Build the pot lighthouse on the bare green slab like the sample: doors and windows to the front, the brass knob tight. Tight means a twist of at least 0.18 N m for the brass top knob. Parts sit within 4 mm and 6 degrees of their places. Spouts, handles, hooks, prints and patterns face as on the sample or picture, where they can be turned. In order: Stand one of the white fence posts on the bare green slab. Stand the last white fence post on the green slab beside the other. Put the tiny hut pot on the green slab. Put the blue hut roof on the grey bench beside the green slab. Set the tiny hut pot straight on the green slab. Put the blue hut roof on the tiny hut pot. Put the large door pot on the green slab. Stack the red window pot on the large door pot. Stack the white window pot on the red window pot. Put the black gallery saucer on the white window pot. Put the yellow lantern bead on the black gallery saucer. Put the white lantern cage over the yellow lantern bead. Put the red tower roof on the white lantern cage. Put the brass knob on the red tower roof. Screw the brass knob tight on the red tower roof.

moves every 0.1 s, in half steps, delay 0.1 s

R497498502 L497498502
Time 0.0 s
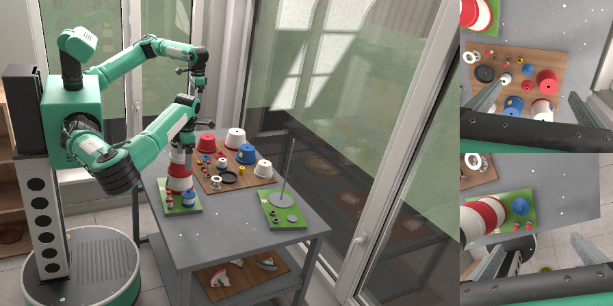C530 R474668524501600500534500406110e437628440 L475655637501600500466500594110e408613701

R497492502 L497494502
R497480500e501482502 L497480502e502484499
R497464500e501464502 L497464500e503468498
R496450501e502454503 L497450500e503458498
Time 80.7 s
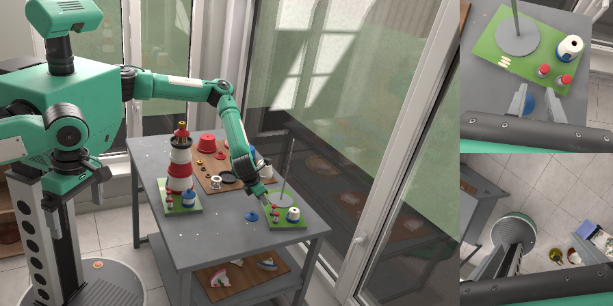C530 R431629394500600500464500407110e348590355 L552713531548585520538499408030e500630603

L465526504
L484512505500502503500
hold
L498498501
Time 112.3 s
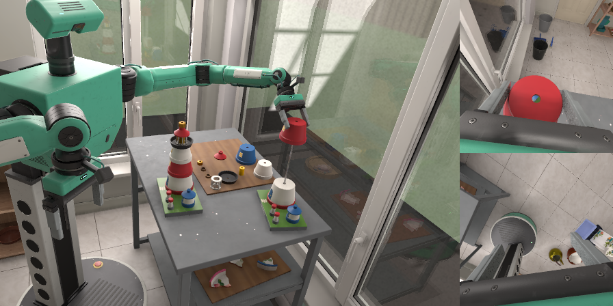C530 R432629394500600500464500407110e348590355 L581639554533561428409500458083e480621636

L500568500500500500500
L497564500
L497552500
L497542500e500510497
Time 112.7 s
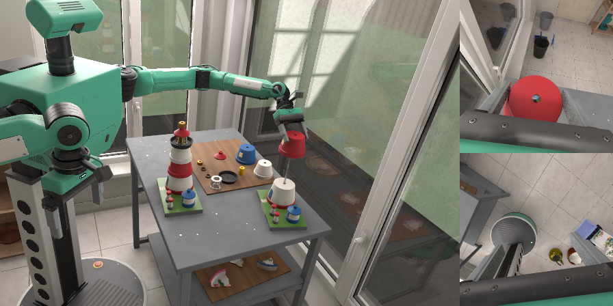C530 R431629394500600500464500407110e348590355 L581653553533561428409500458083e480625636

L497544500e500510497
L496558501e502514496
L498576501
L498590501
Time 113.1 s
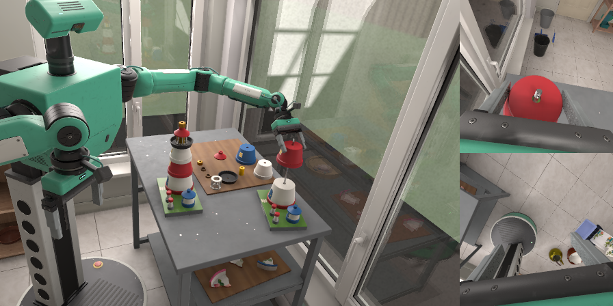C530 R431629394500600500464500407110e348590355 L581666553533561428409500458083e479628635

L497596500
L496594501
L497580502
L497560500
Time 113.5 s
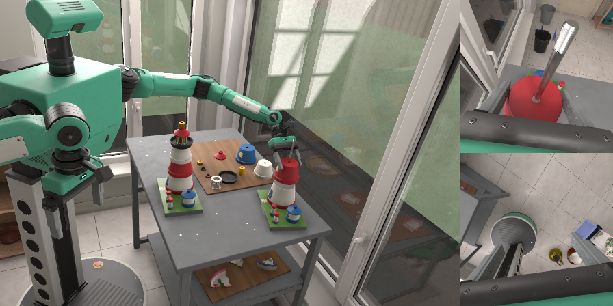C530 R431629394500600500464500407110e348590355 L581686553533561428409500458083e480636633

L497538500
L497522500
L498508501
hold
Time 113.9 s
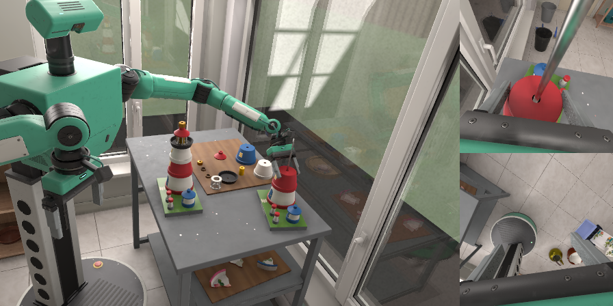C530 R431629394500600500464500407110e348590355 L581692553534561428409500458083e480639632

hold
L497502500
L498498501500500500500
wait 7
L498496501500500500514
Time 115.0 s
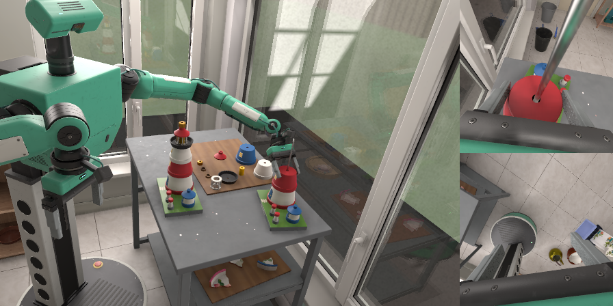C530 R431629394500600500464500407110e348590355 L581692554534561428409500458083e480639632

L497498500
hold
L497498500
hold
L493486510
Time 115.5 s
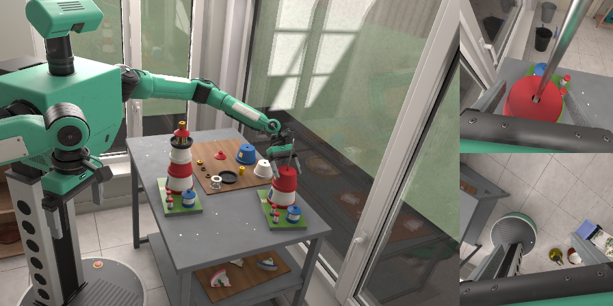C530 R431629394500600500464500407110e348590355 L581692554534561428409500458097e480639632

L485472526
L478464547500502500500
L473468560501504502500
L472490576504510502500
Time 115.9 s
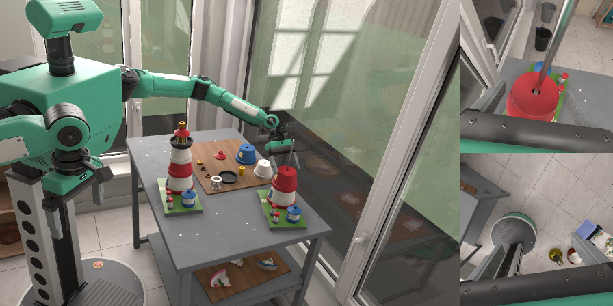C530 R431629394500600500464500407110e348590355 L578687561533561428409500458097e475635638

L473518588507516502500
L475540596510518503500
L475546599510520503495
L473546600510520503500
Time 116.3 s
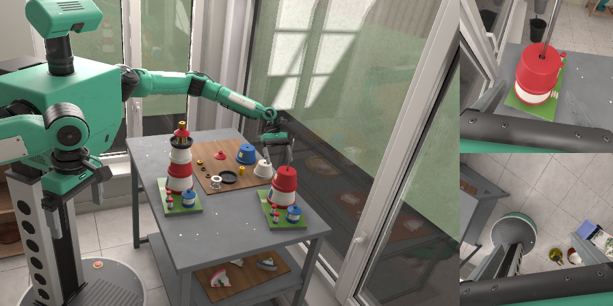C530 R431629394500600500464500407110e348590355 L573692580524566429405500469097e471635642

L473546600510520503500
L473544598510520503500
L474542592510520503500
L479536578510516503500
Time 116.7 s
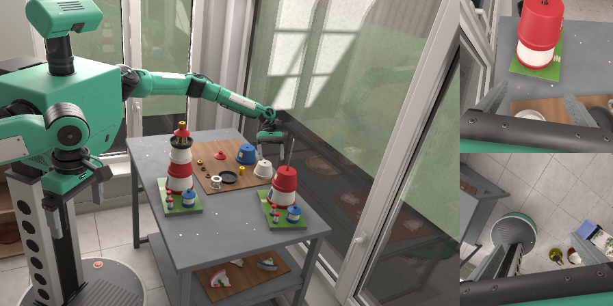C530 R431629394500600500464500407110e348590355 L568702601512571430401500483092e471638641

L483526560508512501500
L488514537
L494504515503504500500
hold
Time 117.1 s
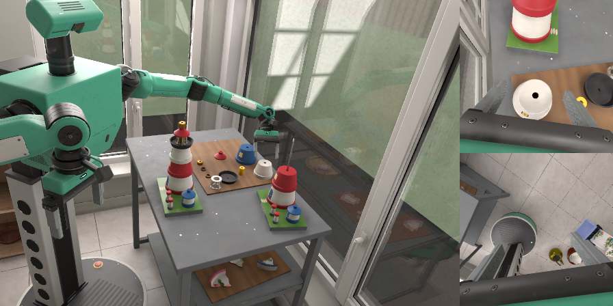C530 R431629394500600500464500407110e348590355 L565708612506574433400500491092e473639639

hold
hold
hold
hold
L496496498
